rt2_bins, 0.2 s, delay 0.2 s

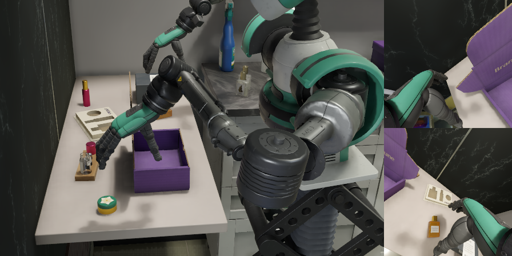R 342 -390 172, 0 0 -100, 100 0 0, 96, tips 15 -12 123, 21 106 124, 4 106 125, -13 107 122, -28 104 102. L 458 116 144, -1 0 -100, -100 0 1, 96, tips 15 12 123, 21 -106 124, 4 -106 125, -13 -107 122, -28 -104 102. Base. Camera 445 1039 660, -12 -89 -44, -99 12 2

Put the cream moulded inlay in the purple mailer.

0 128 128 128 128 128 128 0 128 128 128 128 128 128 128 128 128 128 128 128 128 128 128 128 128 128 128 128 128 0 128 128 128 128 128 128 128 128 128 128 128 128 128 128 128 128 128 128
